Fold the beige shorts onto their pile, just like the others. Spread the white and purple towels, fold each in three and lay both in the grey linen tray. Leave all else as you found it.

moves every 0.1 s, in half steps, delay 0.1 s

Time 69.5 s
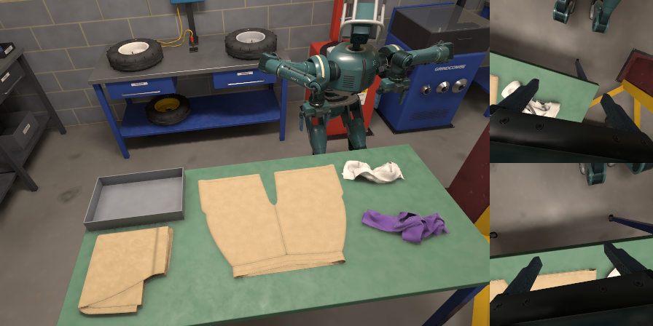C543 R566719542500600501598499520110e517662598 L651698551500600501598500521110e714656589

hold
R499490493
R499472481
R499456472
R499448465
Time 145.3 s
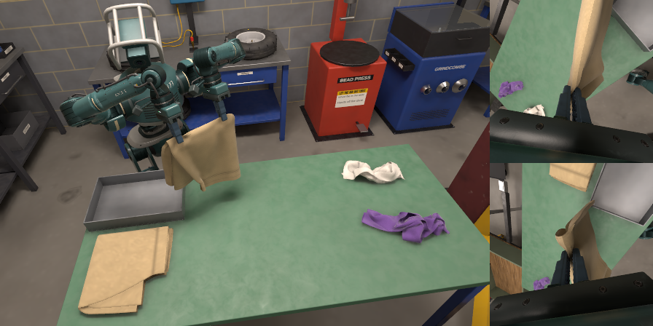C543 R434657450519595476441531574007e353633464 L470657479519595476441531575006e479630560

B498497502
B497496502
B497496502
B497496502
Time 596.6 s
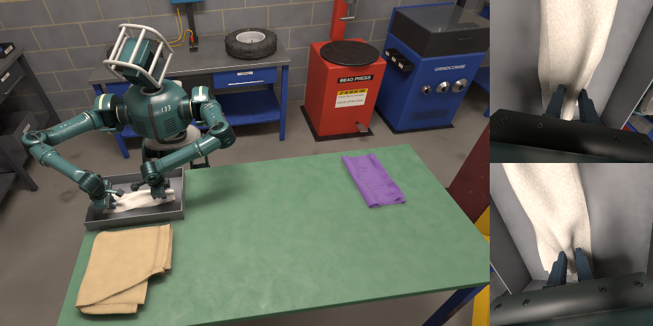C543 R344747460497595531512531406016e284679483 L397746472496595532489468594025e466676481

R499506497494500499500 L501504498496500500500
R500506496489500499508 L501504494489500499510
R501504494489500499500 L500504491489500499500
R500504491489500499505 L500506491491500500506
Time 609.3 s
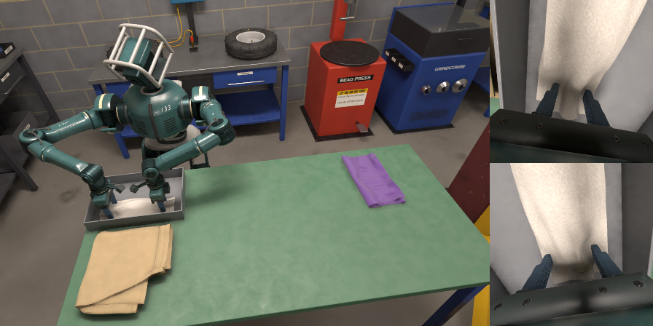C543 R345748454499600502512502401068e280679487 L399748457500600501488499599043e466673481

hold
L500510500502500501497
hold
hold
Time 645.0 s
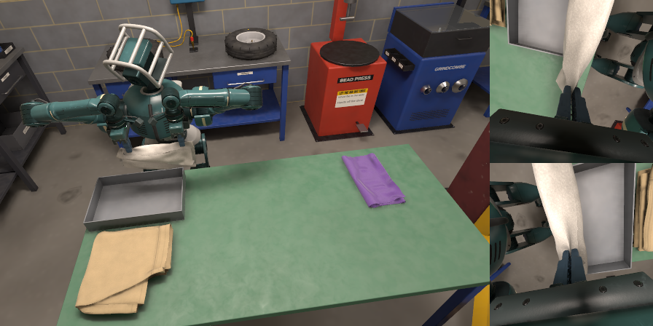C543 R371693484500600505513505401002e297649488 L423693490499600505488495599004e494653507

R478504499499500502500 L476502498
R476502498 L476504498
R476504498 L478504499
R476504498 L477504501
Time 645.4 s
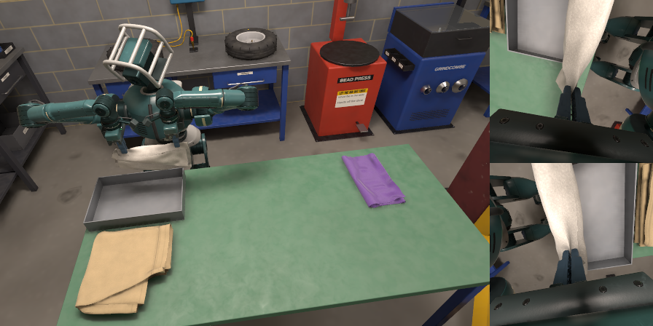C543 R366694483499600505513505401002e292651489 L418694489499600505488494599004e490652504

R477504501 L475502500
R477504501 L475504500
R478506499 L478504499e481488494
R476506498 L478504499
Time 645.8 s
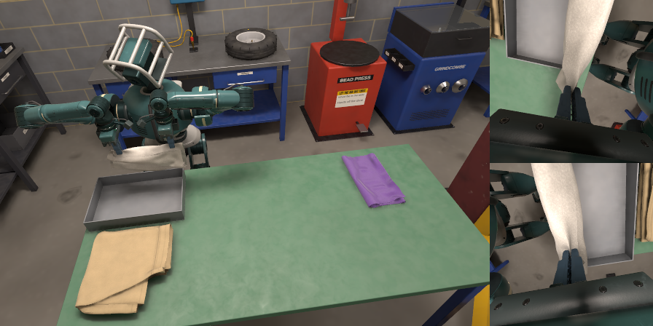C543 R361695483499600505513505401002e288653491 L413694490499600505488495599004e486650502

R478506499 L477504501
R478506499500502500500 L477506501
R478506499 L479506500
R477506501 L479506500
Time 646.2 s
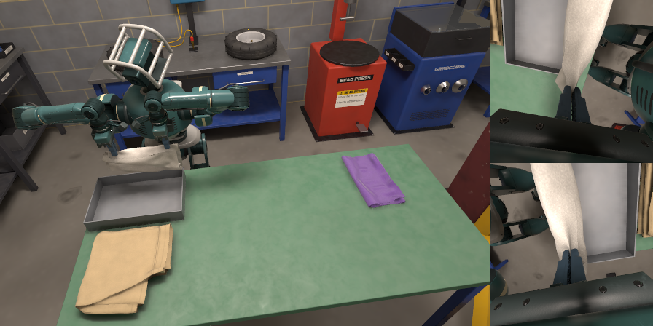C543 R356696483499600505513505401002e283655493 L409695489499600505488495599004e481649500

R477508501 L478506499
R478508499 L478506499
R478510499 L479508500
R479514500 L478512502
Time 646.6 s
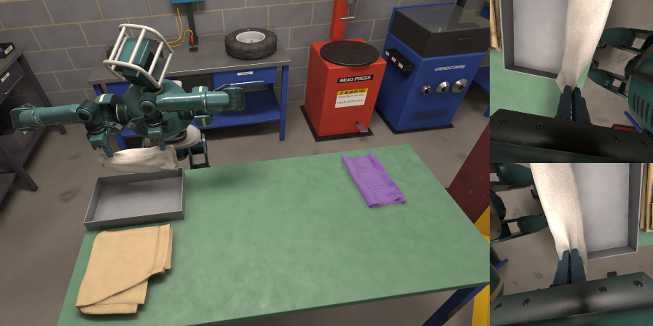C543 R351698483499600505512505401002e279658496 L403697489499600505488495599004e477648497

R477518501e480510516 L477514501
R477520501 L477518501
R479522500 L478520502
R481526501 L481522501
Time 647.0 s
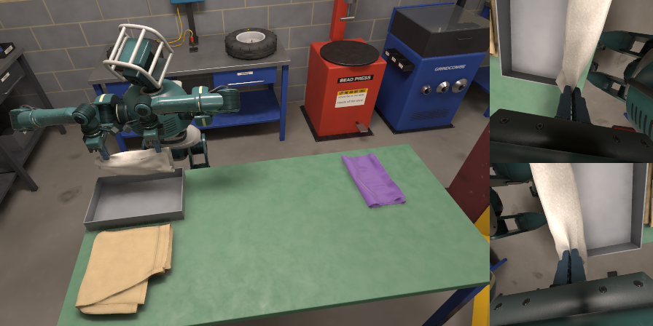C543 R346702483499600505512505401002e274661499 L398700490500600505488495599004e473648495

R484528500 L484524500
R488526500 L487524502
R493524501 L495522502
R497516501
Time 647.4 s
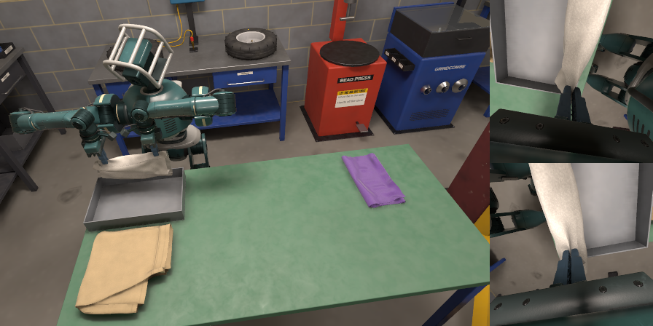C543 R342707483499600505512505401002e271665500 L395705490500600505488495599004e470649493

L500504500
hold
hold
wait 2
R500512500 L500510500
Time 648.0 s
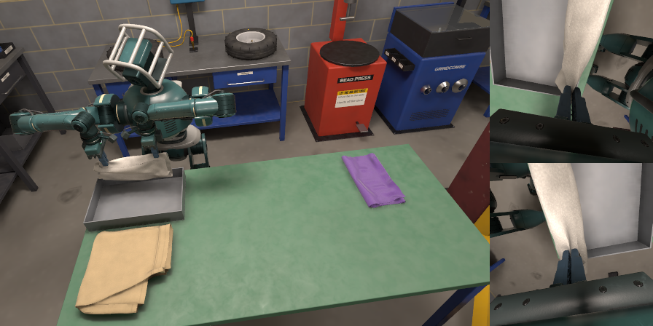C543 R342710484499600505512505401002e270666501 L394707490499600505488495599004e469650492

R499526497 L498522499
R499532497 L499528497
R501534498 L501528498
R501532498 L501528498e499504497
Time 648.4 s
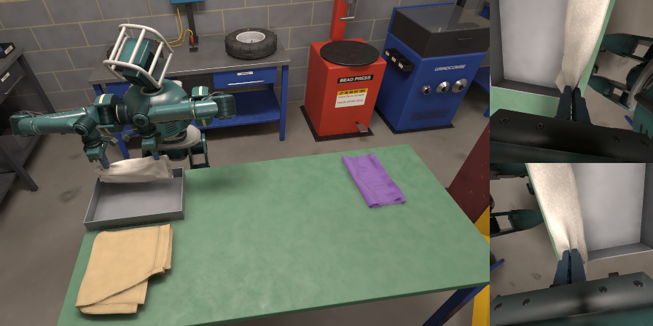C543 R342714483499600505512505401002e270668500 L394711490500600505488495599004e469652491

R499530497 L501526498
R499524497 L499522497
R500520496 L500520496498502499500
R502516492497500501500 L500516491
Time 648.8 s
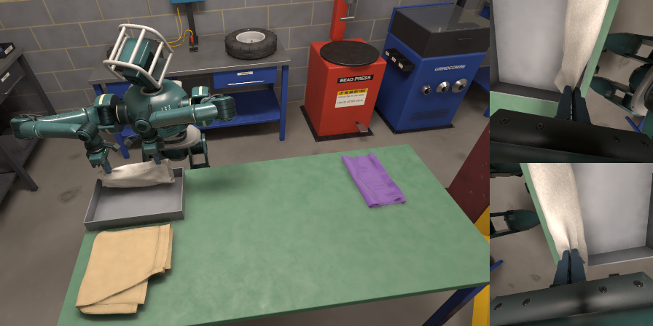C543 R342721483499600505512505401002e270671499 L394716489500600505488495599004e469653490

R503514486496500500500e501498498 L502514485497500501500
R503512479 L504510477496500500500
R503510474496500500500 L504508472496500500500
R502508471 L503508470
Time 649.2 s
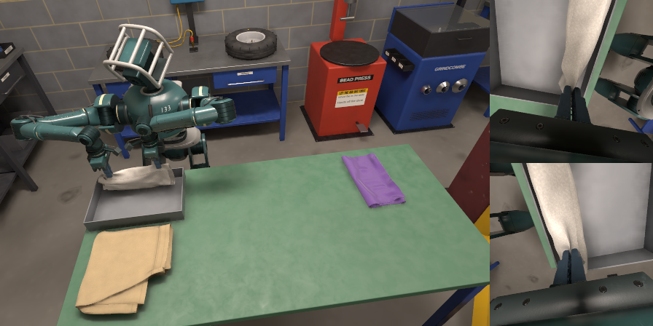C543 R342724480499600503512503401002e270671499 L395719486500600503488497599004e469655489

R503508470496500500500 L504510468496500500500
R505508471 L506510469
R504510472496500498500 L503508470496500500500
R503510474496500498500 L504510472
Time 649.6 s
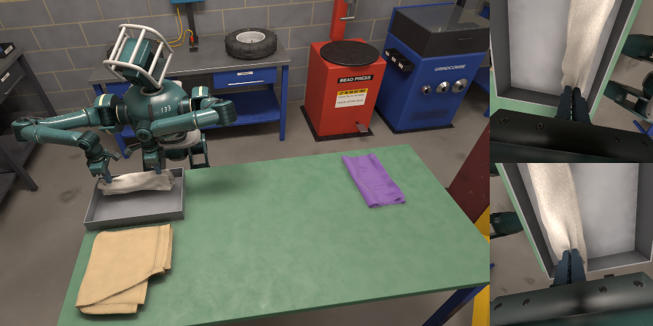C543 R343726473499600501512501401002e272672496 L396722479500600501488499599004e469657488

R501510478496500500500 L502512476496500498500
R503510479 L504512477
R504510480496500500500 L503512479496500500500
R503510481 L504512477
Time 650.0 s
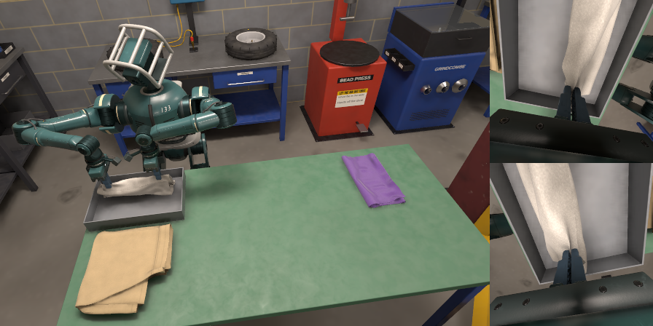C543 R343728468500600499512499401002e273673495 L396724474501600499488501599004e469658487

R501510482 L503512479497500501500
R501512482496500500500 L503512479496500500500
R502512485 L502512480
R503510486 L501512482
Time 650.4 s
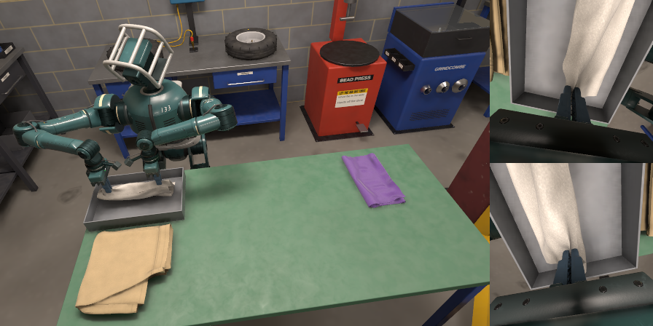C543 R344730465500600497512497401002e274674493 L397726469501600497488503599004e469660487

R503510486498500499500 L501512482497500501500
R501510487 L502512483496500500500
R501510487 L502512483
R502510488 L502512483498500499500
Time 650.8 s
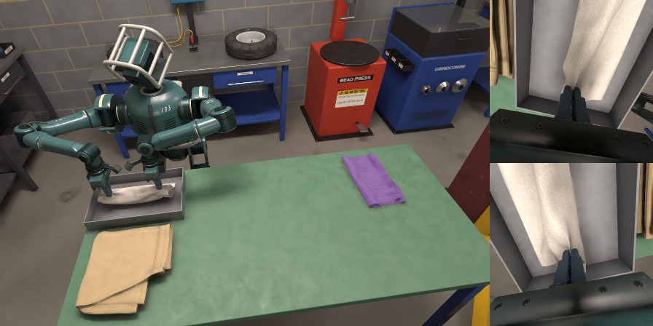C543 R344733461500600495512495401002e274675492 L397729465501600494488506599004e469662486

R501512489 L502514485
R500512491e504496497 L502514488497500501500
R500510491 L502512488
R503508490 L501510489498500499500
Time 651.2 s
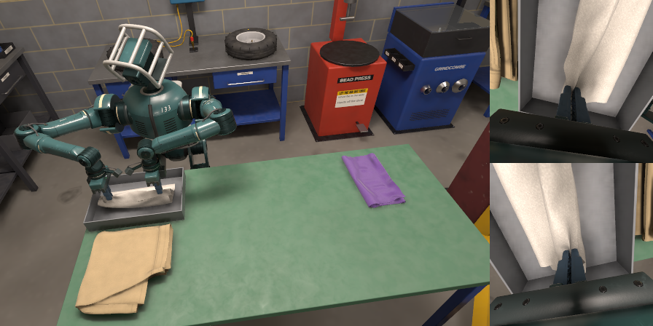C543 R345735459501600495512495401002e275676491 L398732462501600494488506599004e468663485

R502510492 L500512488498500499500
R500510491 L501512489
R499508493 L501512489e496500498
R501508494 L500510491498500499500
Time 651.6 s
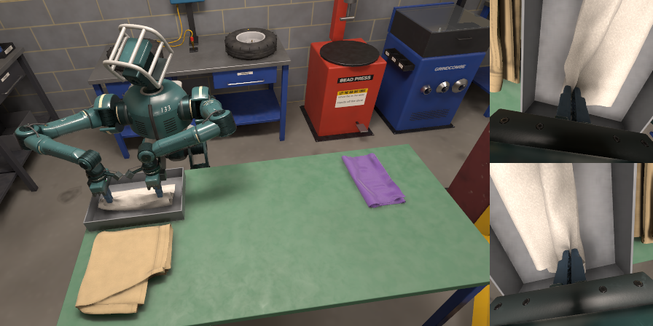C543 R345737457501600495512495401002e276676490 L398735459501600492488508599004e468665484

R501508494 L499508493
L500506496
L501502498
hold
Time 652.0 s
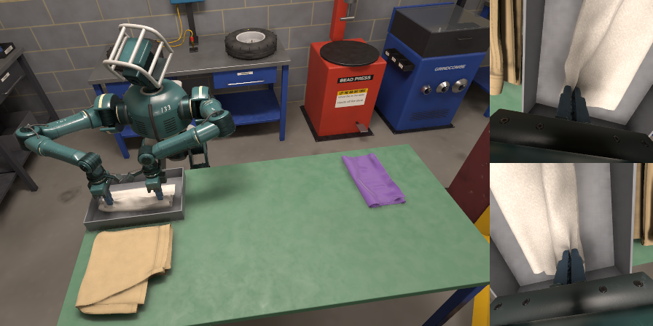C543 R345739456500600495512495401002e277676490 L398737458502600492488509599004e467665484

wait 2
R500502496 L500502496
R500502491 L502504492499500502500
R501504489 L501506489
R501504489 L501508489
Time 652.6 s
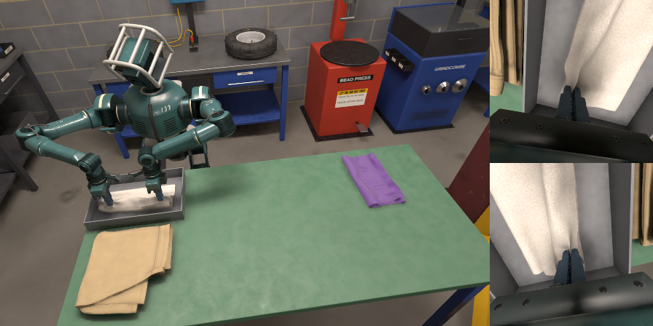C543 R345739455501600495512495401002e277677489 L398737457501600491488509599004e467665484

R502506488 L500508488
R502506488 L501510487
R502506488 L501512489
R501506489 L500512491
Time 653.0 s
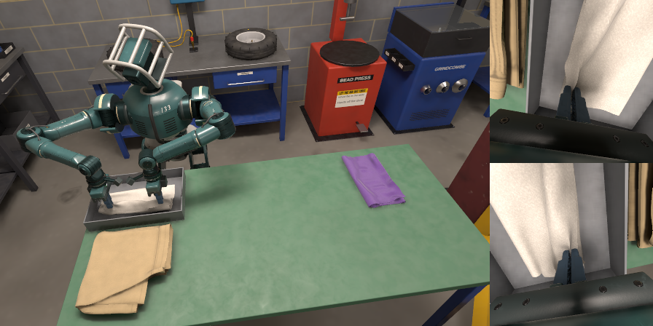C543 R346740452500600495512495401002e278677488 L399739454501600491488509599004e467667483

R500506491 L500510491
R500508491 L502510492
R501508494 L501510494
R500506496500502500500 L500510496
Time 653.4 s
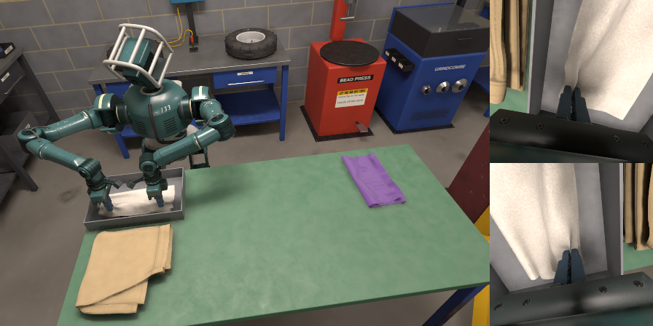C543 R346742450501600495512495401002e279678487 L399742452501600491488509599004e466669482

hold
R501500498
hold
hold
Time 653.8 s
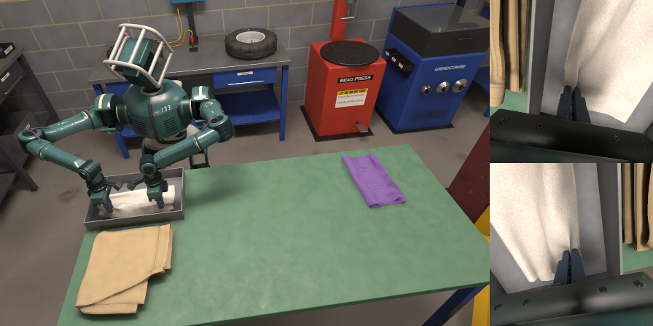C543 R346743449500600495511495401002e280678487 L399743452501600491488509599004e466669482

R499502502 L502502501
R500504504 L501504503502500501500
R499506506503498499500 L500506504504500500500
R499506506504498500500 L499506506504500500500
R499508506 L500508509504500500500
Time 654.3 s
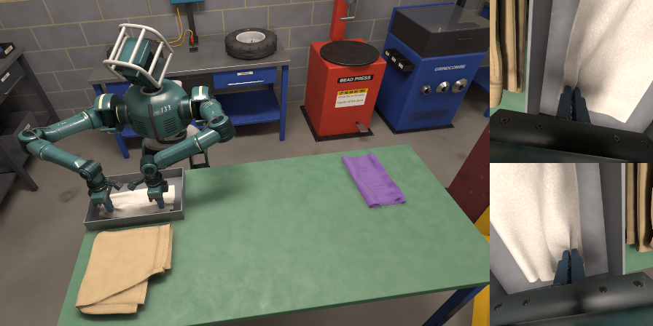C543 R346743450501600496512496401002e279679487 L399744452501600493488507599004e466670482

R500508509504500502500 L499508511506500501500
R499508511504500500500 L499506511506500501500
R499508511504500500500 L499506511504500500500
R499506511 L498506512504500500500
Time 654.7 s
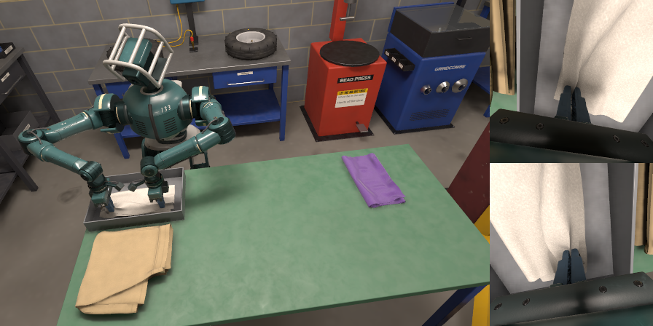C543 R346745452500600499512499401002e279679487 L399745454500600497488503599004e466671482

R499506511503500499500 L498506512506500501500
R499506511503500499500 L499504511
R500504509502500501500 L501502507503500499500
R500502504502500501500 L500500504
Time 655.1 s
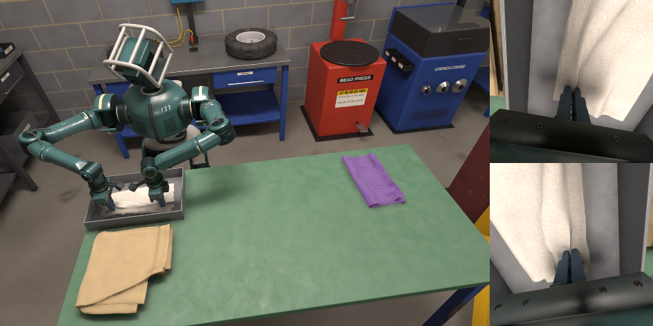C543 R345746454500600501512500401002e279680487 L398746457500600500488499599004e467672481

hold
hold
hold
R500502500 L500504500
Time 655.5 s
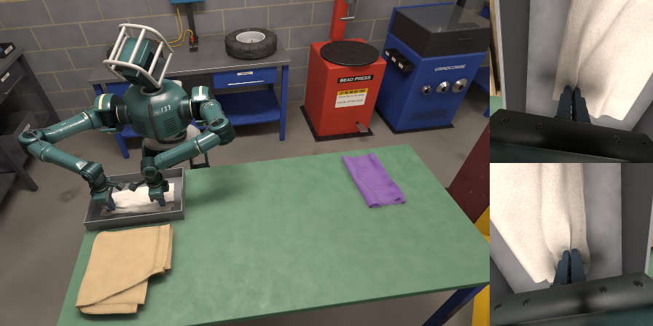C543 R345746455500600502512502401002e279680487 L398746458500600501488499599004e466672481

R498508499 L500508500
R499512497497500501500 L500512500499502502500
R499514497 L500514500
R501512498 L500512500
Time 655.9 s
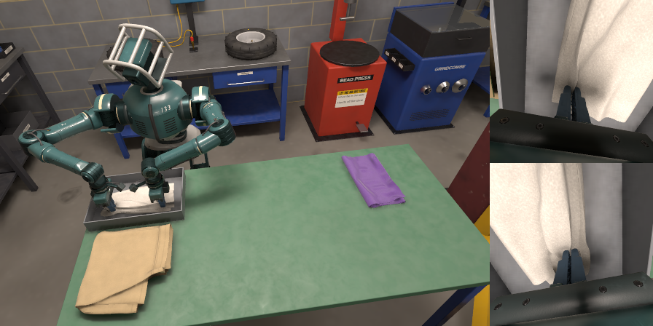C543 R345748454500600500513500401002e279681487 L398748458499600501488499599004e467673481

R500508500
hold
R498506499 L500508500500500500500
hold
L500506500
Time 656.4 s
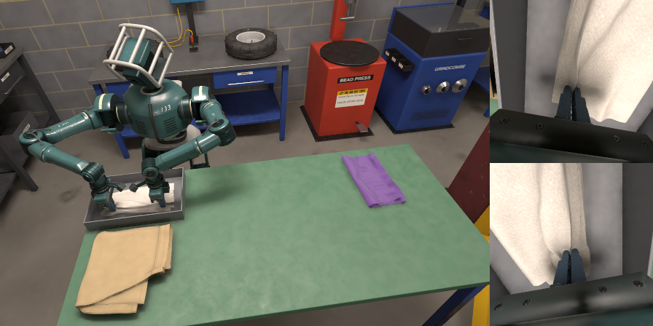C543 R345748454500600500513500401002e279681487 L398748458499600500488500599004e467673481

R499506497500502500510 L500504500500500500510
R500506496500502500506 L501500498500500500504
R500506496500500500505 L500500496
R500502496 L500504496500500500497
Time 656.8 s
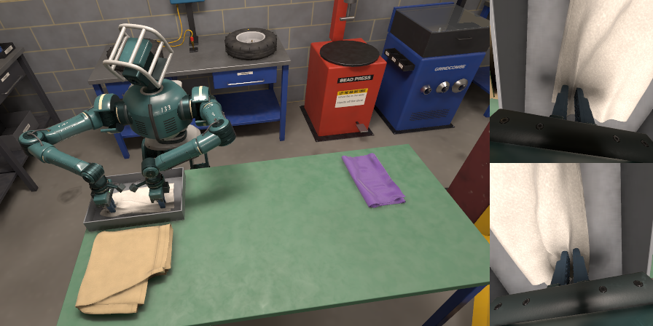C543 R345748454500600500512500401008e279681487 L398748457499600500488500599008e467673481

R500502496500500500504 L499504497500500500505
R501504494 L500504496
R501504494500500500504 L502506496500500500504
R501506494 L502506496
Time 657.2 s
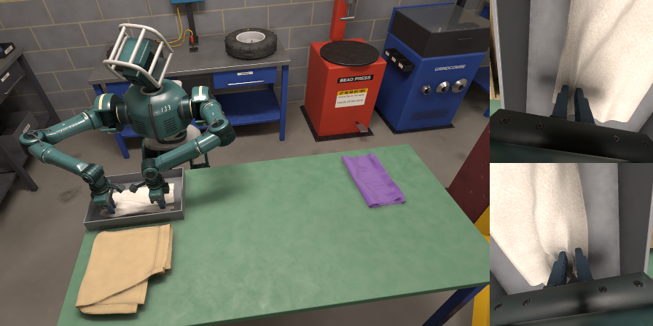C543 R345748453500600500512500401019e279681487 L398748457499600500488500599016e466673481

R500506496501500498504 L502506496501500498503
R501506494 L501506494
R500506496500500500505 L500506496500500500504
R501506494 L500506496
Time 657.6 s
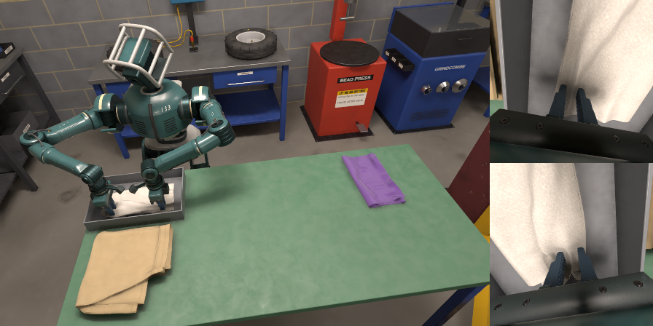C543 R346748452500600500512500401027e280681486 L398748456500600500488500599022e466674481

R500506496500500500504 L502506496502500501503
R501508494
R500506496500500500504 L502506496500500500504
R501506494 L501508494
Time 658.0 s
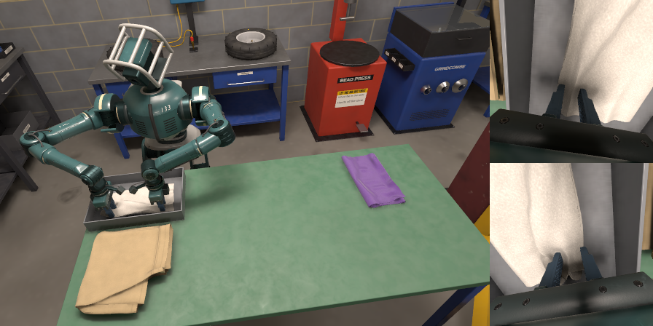C543 R346748451500600500512500401035e280681486 L398748455499600500488500599028e466674481

R500506496498500499504 L500506496500500500503
R501506494 L500506496
L502506496
R499508497
